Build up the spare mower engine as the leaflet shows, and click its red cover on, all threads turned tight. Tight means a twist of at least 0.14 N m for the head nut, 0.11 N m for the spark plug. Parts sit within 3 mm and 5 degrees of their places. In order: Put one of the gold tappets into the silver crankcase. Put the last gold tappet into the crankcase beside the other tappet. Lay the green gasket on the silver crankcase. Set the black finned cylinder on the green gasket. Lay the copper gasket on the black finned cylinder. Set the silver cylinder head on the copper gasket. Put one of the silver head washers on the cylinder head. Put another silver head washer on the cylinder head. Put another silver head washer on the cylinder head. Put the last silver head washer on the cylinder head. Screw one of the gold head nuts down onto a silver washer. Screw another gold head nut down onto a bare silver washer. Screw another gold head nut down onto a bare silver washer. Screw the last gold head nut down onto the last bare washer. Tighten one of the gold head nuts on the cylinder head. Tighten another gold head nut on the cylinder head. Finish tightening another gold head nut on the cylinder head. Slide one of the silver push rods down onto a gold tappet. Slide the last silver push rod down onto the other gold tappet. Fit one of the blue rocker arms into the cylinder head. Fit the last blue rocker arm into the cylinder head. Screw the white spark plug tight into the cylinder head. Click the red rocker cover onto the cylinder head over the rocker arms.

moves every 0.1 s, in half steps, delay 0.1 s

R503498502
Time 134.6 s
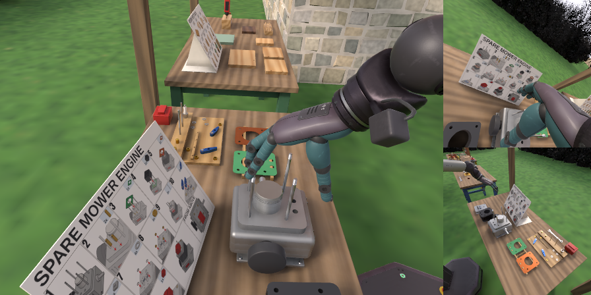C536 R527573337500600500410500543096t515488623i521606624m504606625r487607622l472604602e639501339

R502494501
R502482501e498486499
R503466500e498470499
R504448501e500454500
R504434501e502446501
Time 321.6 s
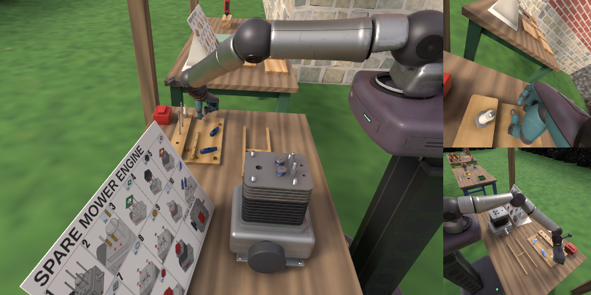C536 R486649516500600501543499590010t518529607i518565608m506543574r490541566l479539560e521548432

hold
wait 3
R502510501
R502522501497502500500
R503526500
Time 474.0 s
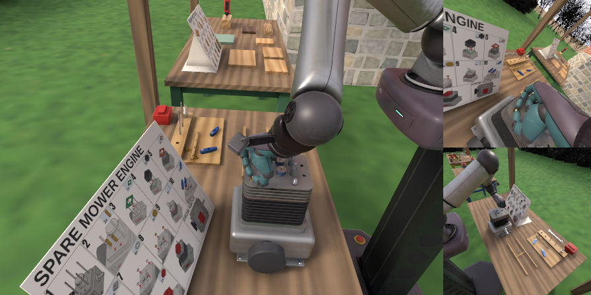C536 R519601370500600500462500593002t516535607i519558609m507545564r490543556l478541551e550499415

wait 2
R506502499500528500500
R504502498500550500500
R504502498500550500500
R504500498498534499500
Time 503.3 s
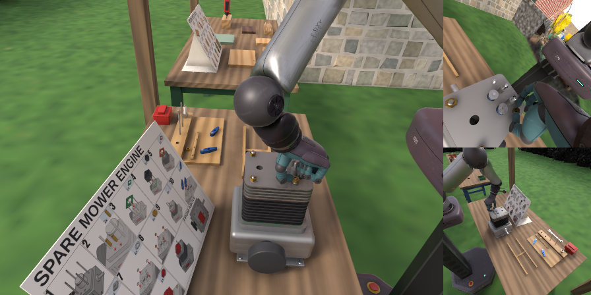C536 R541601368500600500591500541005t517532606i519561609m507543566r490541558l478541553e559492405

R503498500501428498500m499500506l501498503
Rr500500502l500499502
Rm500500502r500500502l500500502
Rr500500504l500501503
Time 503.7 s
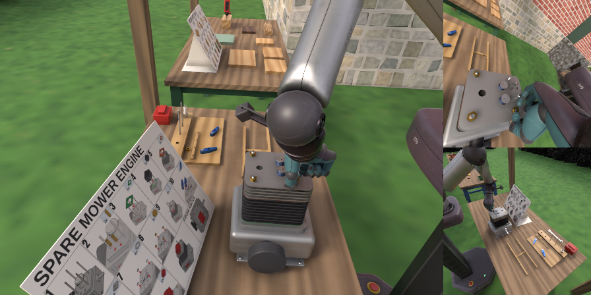C536 R541600368500600500561500579005t517533606i518562608m506543572r490540562l479538557e558491401

Rm500500501
Rt500504500i500495500
R500498503500506500500
R502498501500518500500i501495500
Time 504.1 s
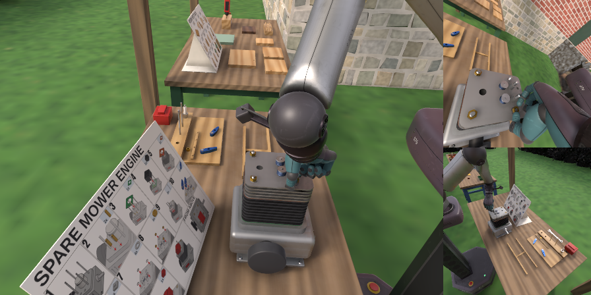C536 R541600368500600500560500580003t517533606i518561608m506543574r490540566l479539559e558491401

R502500501500552500500t501498500
R502500501499588502500t501501498i501496497r500500499l500500499
R500500500499616502500t501506496i501493496m500500497r500500497l500500497
R498500499500630500500t501510495i501491495
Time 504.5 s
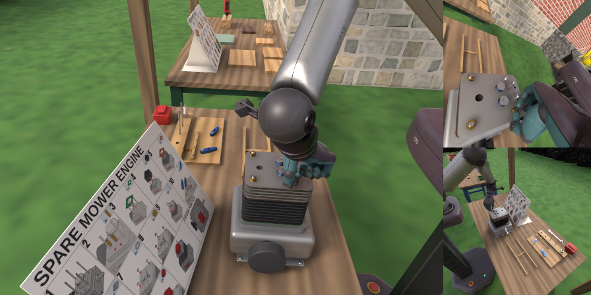C536 R541600368500600500576500565002t517533607i519558609m506543574r490540566l479539559e558491402

R497500500500634500500m500500497r500500497
R497500500500626500500t502510495i502490495m500500497r500500497l501501498e537508558
R498500503500590500500m500500497l501501498
Rt501510495m500500497r500500497l501501498
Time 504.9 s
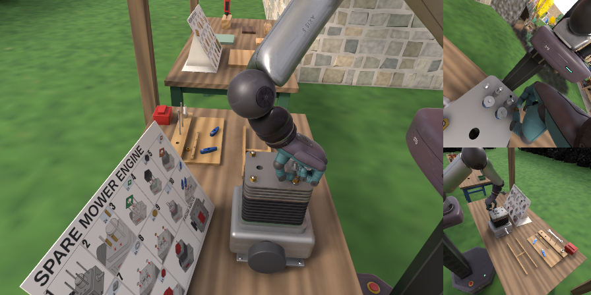C536 R541600367500600501600500499001t517534606i518558608m506543570r491540562l479540556e562493410

Rm500500497r500500497l500500498
R500500503
Rm500500497r499501497l500500498
hold
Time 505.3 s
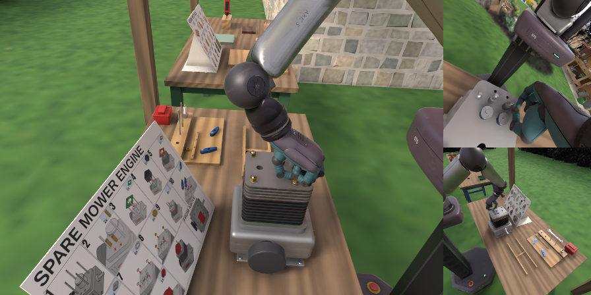C536 R541600367501600501598500478001t517534607i518558609m506543567r491540559l479540554e564493413

R500500503499474502500t501505498i501495498m500500499r500500499
R502500504499432502500t500499500i500501500m500500502r501499501l500500501
R503500502500394500500t500497500i500502500m500500502
R504500501500372500500i500503500r500500501
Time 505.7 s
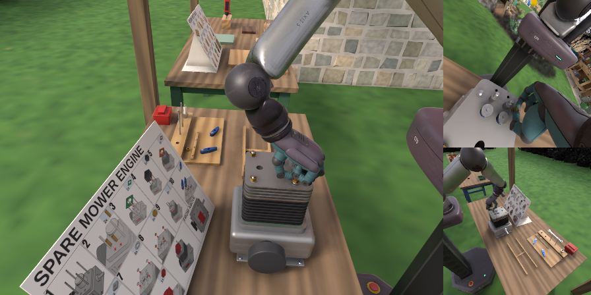C536 R541600368500600500599500489001t517535606i518559609m506543565r491540558l479541552e563493412

R506500499500364500500t500499500
R504498501502362501500i500502500m500500501r500500502l500500501
R504498501503388500500i500501499m500500504l500500502
R503498500503428500500m500500505r500500502
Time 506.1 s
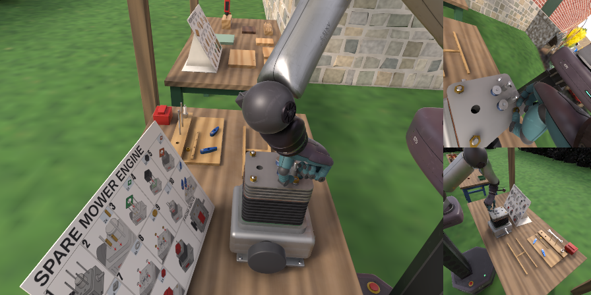C536 R541601368500600500582500557005t517532607i518561609m506543566r491540559l478541554e558492404

Rr499500502
Rm500500503l500500502
Rm500500502r499501504l501499503
Rm500500502r500501504l501499503
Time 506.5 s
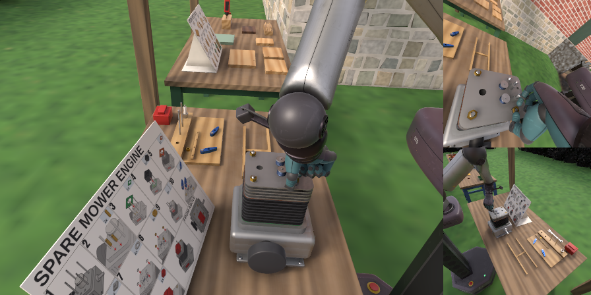C536 R541601368500600501560499580005t517533606i518562608m506543571r490539561l478541555e557490400

Rm500501502l501499503
R500496503500504500500t500504500i500494500r500500502
R500496503500506500500
R500496503500508500500t500504500i500494499
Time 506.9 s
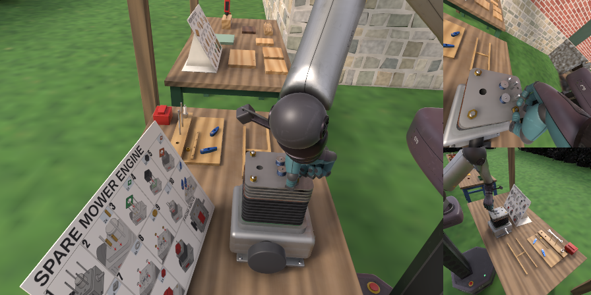C536 R541601368500600501560499580004t517533606i518561609m507544574r490540566l479539560e557490400

Rt500498500i500498499
R502500501499526502500t501502498i501495497m500500499r500500499l500500499
R500500500499564502500t501506496i502492495m500500497r500500497l500500497
R498500499499600502500t501509495i502490494e509520536
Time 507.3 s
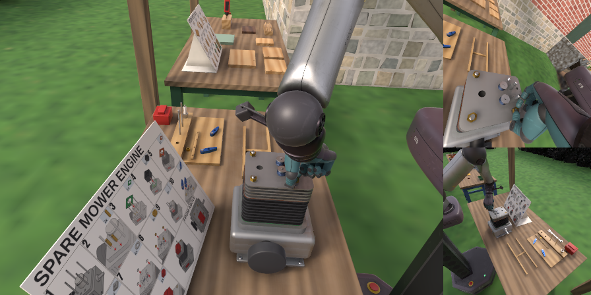C536 R541600368500600501563499578001t517534607i518558609m507544574r490540566l479539560e558490401

R497500500498622499500m500500497r500500497
R497500500498632499500i502489494m500500497r500500497l501500498
R497500500498634499500t501509495m500500497l501501498
R496500502500614500500m500500497r500500497l501501498
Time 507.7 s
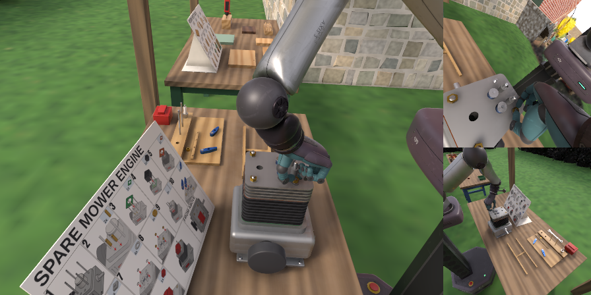C536 R541600367500600500596500528001t517534606i518558608m507544570r490540562l479539557e560493407

R498500503500574500500m500500497r500500497l500500498
hold
Rm500500497r500501497l500500498
hold
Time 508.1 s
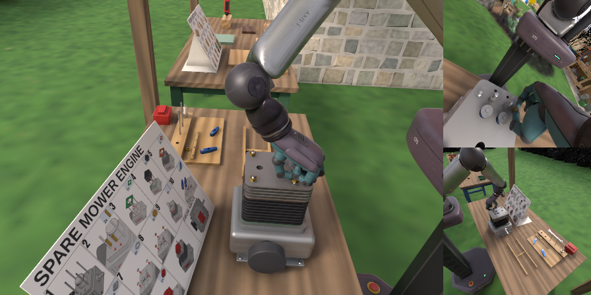C536 R541600367500600500598500479001t518534606i519558609m507544566r490540559l479540554e564493413

Rm500500497l500501498
R499500504500494500500t501507497i501492496
R500500503500458500500t500502499i500497499m500500501l500500501
R502500504500416500500t500499500i500501500r500500501
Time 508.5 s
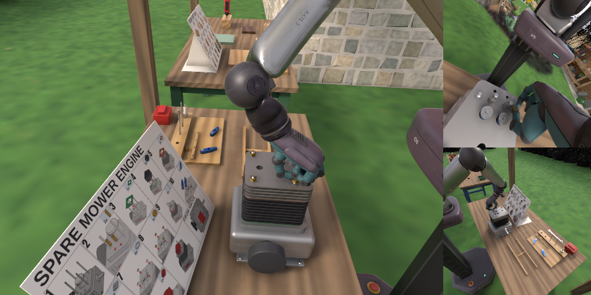C536 R541600367501600500598499478001t518534606i519558609m507544563r490541557l479541552e565493413

R503500502500382500500t500496501i500503500
R503500502500368500500
R504498501502362501500t500499500
R504498501502368501500i500502499m500500502r500500502l500500501
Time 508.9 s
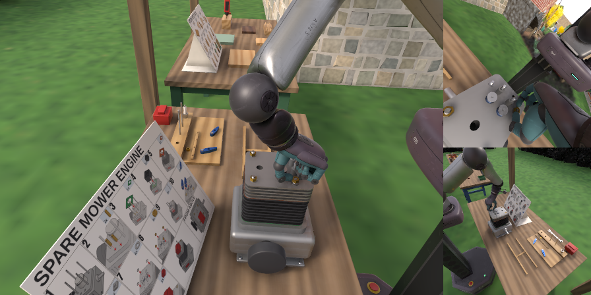C536 R541601368500600500595500530005t518532607i519560609m507544565r490541558l478540553e560493407

R504498501502404501500i500501499m500499505r500499504l501498503
R503498500500446500500m500500506
Rm500500506r500500505l500499504
Rm500500504l500500503
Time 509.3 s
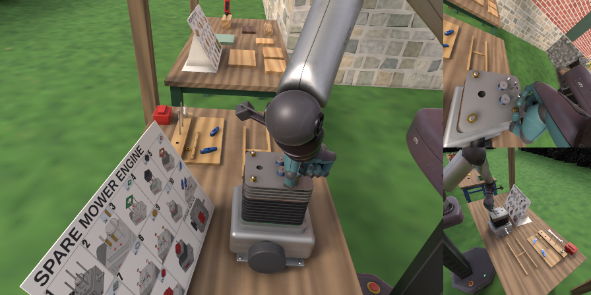C536 R541601368500600500562500578005t518532607i518562608m507543569r491540562l479539556e558490401

Rr499500503l500501503
Rm499500502
Rt500505500i500495500
R500498503500504500500e498506506
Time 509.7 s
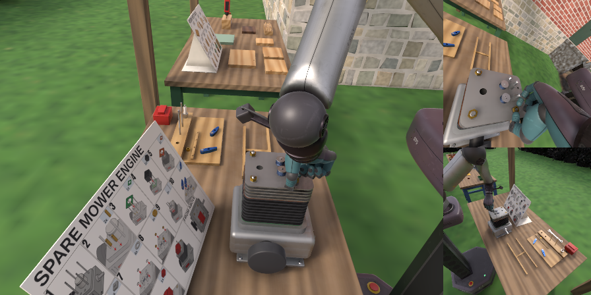C536 R541601367500600500560500580005t518533607i518562608m506543574r490540566l478539559e558490400

R500498503500514500500i500494500e499508509
R500498503500550500500t500498500i501494499
R500500503500588500500t501500498i501496497m500500499
R500500500500616500500t501505496i501493495m500500497r500501498l501500498
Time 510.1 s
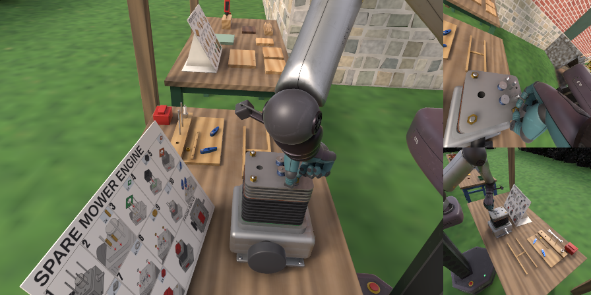C536 R541600368500600500570500571001t517534607i518558609m506543574r490540566l478539560e558491402

R498500499500630500500t502510495i502491494r500500497
R497500500500634500500m500500497l501500497
R497498500500630500500t501510495i502490494m500500497r500500497
R498500503500596500500m501500497r500500497l501500498
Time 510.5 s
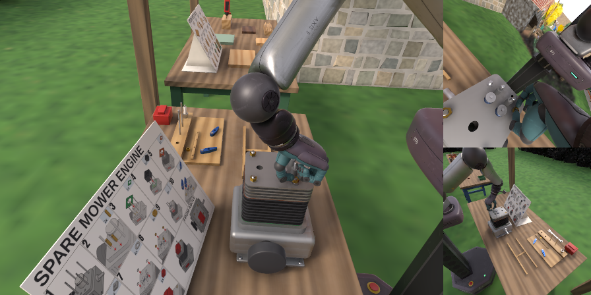C536 R541600367500600500599500511001t518534606i519558609m506544571r490540563l479539557e560493407

Rm501500497l500500498
R498498503498524499500i502489494m500500497r500501497l500500498
hold
Rm500500497r500501497l500501498
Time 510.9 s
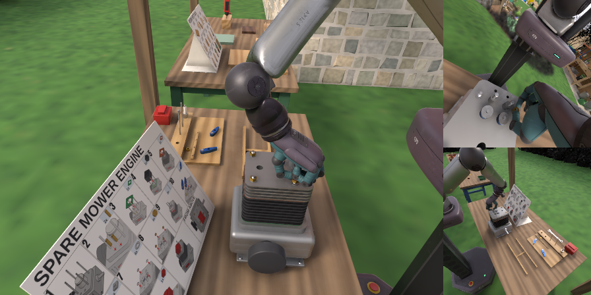C536 R540600367500600500598500479001t518535606i518558609m506544567r490540560l479539554e564493412

R500500503
R500500503502478501500t500504498i501494497m500500499r500500499l500500499
R502500504502438501500t500499500i500499500m500500502r500500501l500499501
R503500502502398501500t500498500i500502500e466504461
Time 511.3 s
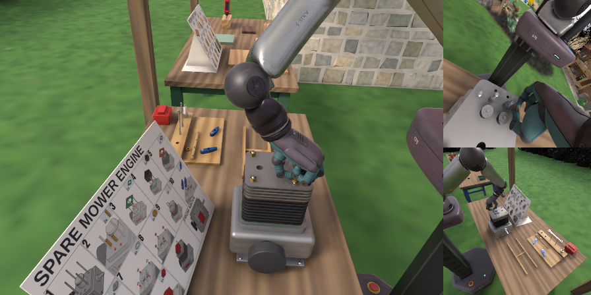C536 R540600367500600500599500483001t518535606i518559609m506544565r490541558l478540553e564493412

R503500502500374500500t500497501i499503500
R504498501500364500500t500499500i500503500
R504498501500362500500i500502500r500500501
R504498501501384498500i500501499m500500503r500500503l501500502
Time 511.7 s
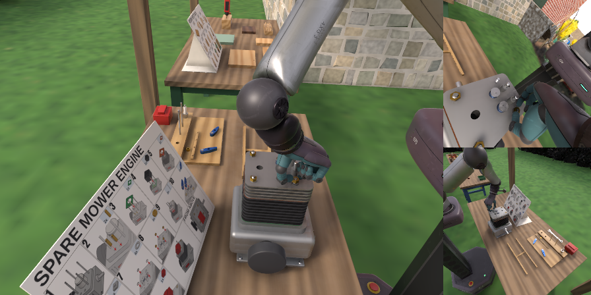C536 R541601368500600500588500548004t518533607i518561609m507544567r490541559l478539554e559493406

R503498500503426500500i500500499m500500505r500500504
Rt500499500
Rm500500503r500500503l500500503
Rm500500502r500500503
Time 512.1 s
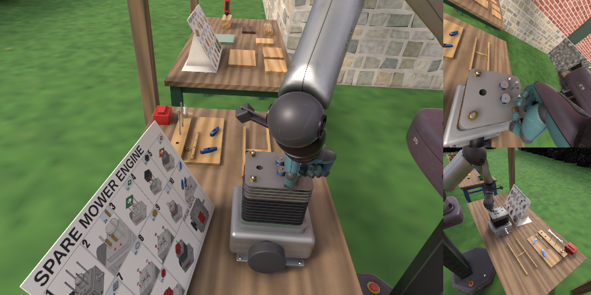C536 R541601368500600501561500580004t518533606i518562609m507543571r490540563l478539556e558491401

R502498504500500500500m499500502l501500503
hold
Rm500500502r500500501
R500496503500504500500t500505500i501494499
R500496503500508500500
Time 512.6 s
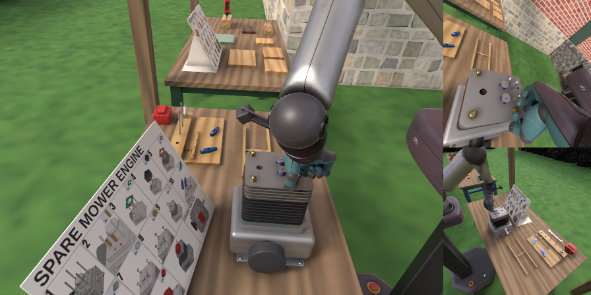C536 R541601368500600501560500580005t518532606i518562609m506543573r490540566l479539559e558491401

R500498503500530500500i501494499
R500498503500568500500i501494500
R499502502499604502500t500498499i500499499e508520537
R500502500499626502500t501502497i501496497m500500499r500500499l500500499
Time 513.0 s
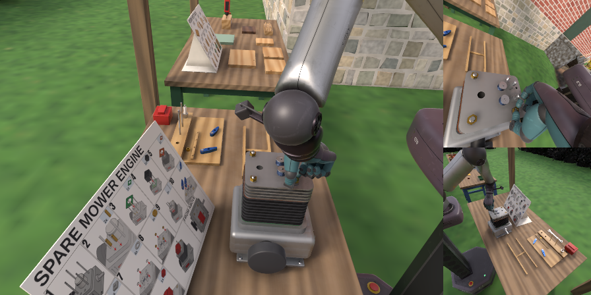C536 R541600368500600501570499572001t517534607i519558609m507543575r490540566l479539559e558491401

R498502499500634500500t501506496i501493495m500500497r500500497l500500497
R498500499498636499500t501509495i501490494
R497498500498614499500t501509496m500500497r500500497
R497498500498574499500m500500497r500500497l501501498
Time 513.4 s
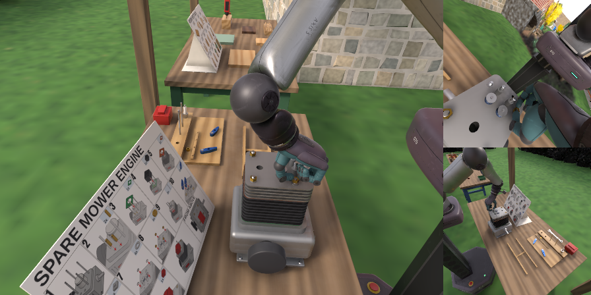C536 R541601368500600501599500510001t518534606i518558608m507543572r490540564l479539557e561493409

R497498500500536500500m500500497l501501498
R499498502500514500500i502489494m500500497r500500497l501501498
Rm500500497r500500497l500500498
hold
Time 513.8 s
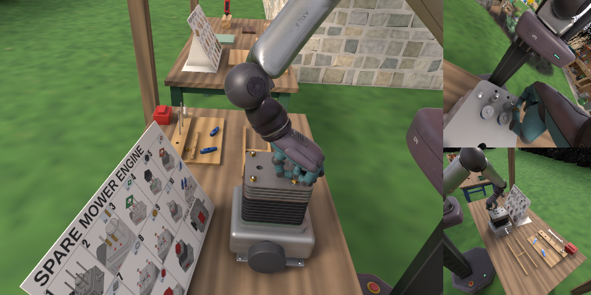C536 R541601368501600500598499479001t518534606i518558609m507543569r490540561l479540555e564493413

R499500502500494500500t500507497i502492496m500500498l500500499
R500500500500460500500t500502499i501497499m500500501r500500501
R502500501499418502500t500499500i500501500l500500501
R502500501499384502500t500496501i499503500
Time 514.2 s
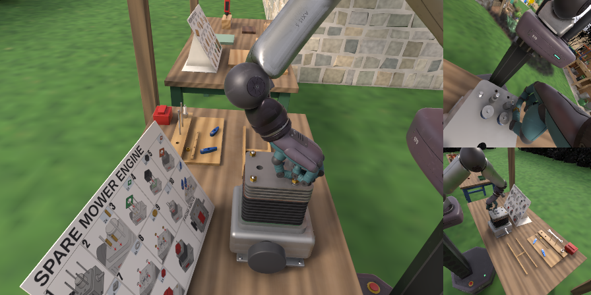C536 R541600368501600500599499483001t518535606i519558609m507543566r491540559l479540553e564494412

R504500501500368500500
R504498501502364501500t500499500
R504498501502370501500i500502499m500500502r500500501l501500501e483486459
R504496501502406501500i500501499m500500504r500500503l501499502
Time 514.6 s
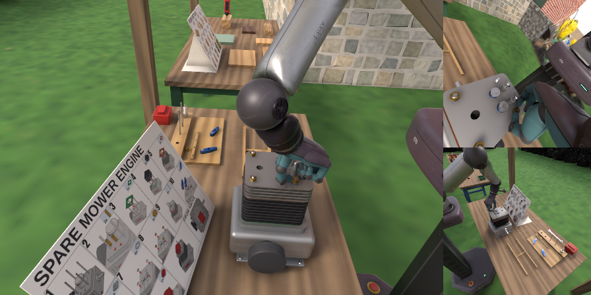C536 R541601368500600500588500548005t518531607i518561609m507543568r491540560l479540554e559493405

R503498500m500500505r499501503l500499504
R502498501501480498500t499500500r499501503l500499504
Rm499500503r500500503
Ri500499500
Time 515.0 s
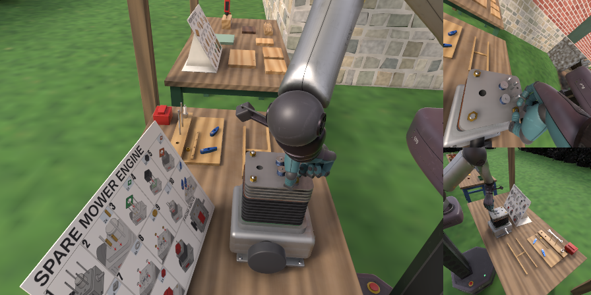C536 R541601368500600500561500579005t518532606i518562608m507543573r490541563l479539558e558491402

Rl500500501
Rt500504500i501495499r500500501
R500498503500504500500t500505500i501494499
R500498503500512500500i500494499
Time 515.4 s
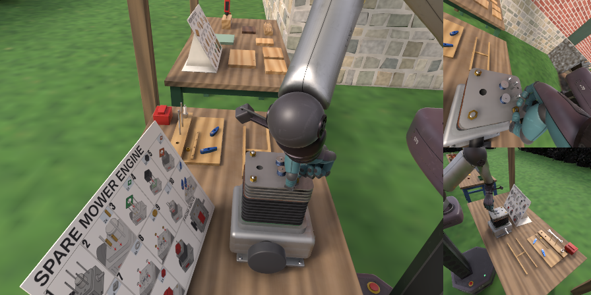C536 R541601368500600500561500579004t517533606i518561609m506543574r491540566l478539559e557491401

R500498503500546500500t500499500i500499500
R499500502500582500500t501502498i501496498m500500499r500500499l501500499
R500500500500614500500t502506496i502493495m500500497r500500497l501500497
R500500500500628500500t502509495i502490494
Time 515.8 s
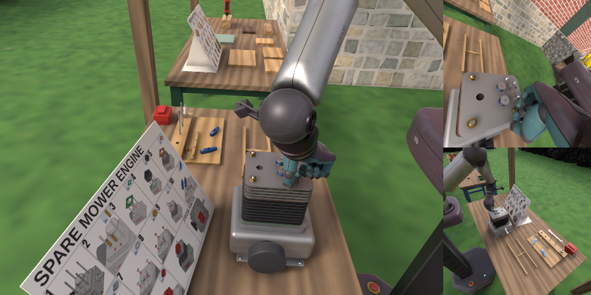C536 R541600368500600500575499567001t517534607i518558609m506543574r490540566l479539560e558492403

R499500502500634500500m500500497r500500497l501500497
R498500503500630500500i501490494m500500497r500500497l501500497
R498500503500598500500t500510495m500500497
R499500502500558500500m500500497r500500497l500500498
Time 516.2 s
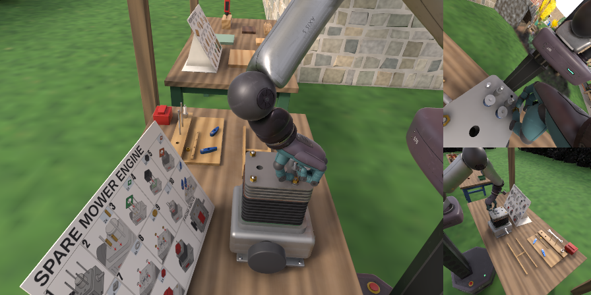C536 R541601368500600501599500512001t518534606i519558608m506543571r491540563l479539556e562493410

Rm500500497r499500497l500500498
hold
Rm500500497r500501498l500501498
hold
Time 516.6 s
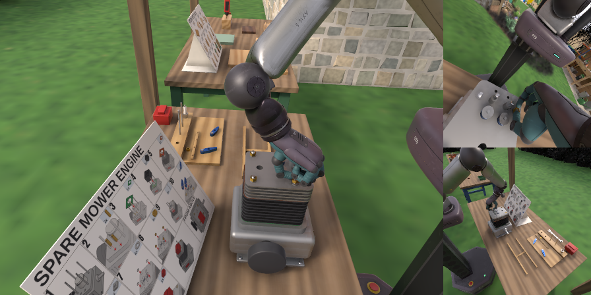C536 R541601368501600501598499478001t517534606i518558608m506543567r490540559l479539553e564493413

R500500500499482502500t501505498i501494497m500500499
R502500501499442502500t500501500i500499500m500500501r500499501l500499501e479508481
R502500501499402502500t500498500i500502500m500500502
R503500502500376500500t500497500i500503500
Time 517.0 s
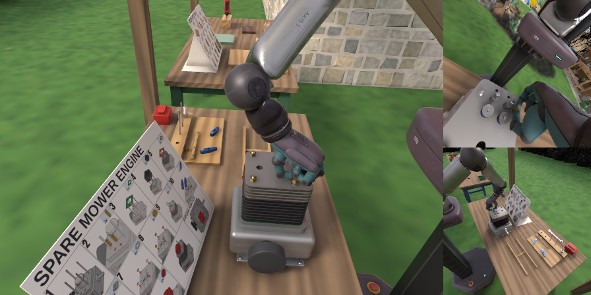C536 R541601368500600500599500487001t517535606i518558608m506543565r491541558l479540552e563493412

R504498501500366500500
R504498501503362500500t500499500i500502500
R504496501503382500500m500500504r500500502l500500503
R503498500502422501500m500500506r499501505
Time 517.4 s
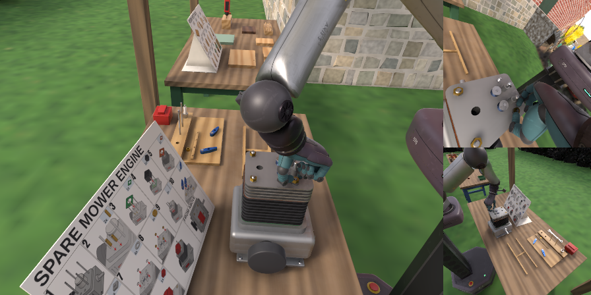C536 R541601368500600500584500555005t517532606i518561608m506543567r491540559l479539553e559493404

R503498500500462500500i500500499m500500506r500500505l501499503
R502498501500486500500r500501505l501500504
R500498503
Rm500501501
